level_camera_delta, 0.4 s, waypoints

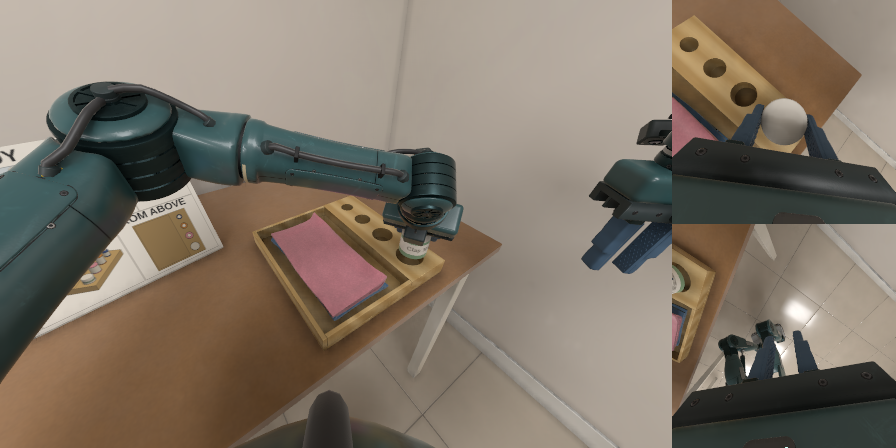R 345 221 214, -1 100 0, 99 1 -15, 26. L 160 302 370, 26 79 56, 91 0 -42, 55. Base. Camera 405, 0 61 79, 100 0 0

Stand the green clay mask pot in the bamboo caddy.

R500500500 L499507501500500500491 B500500500
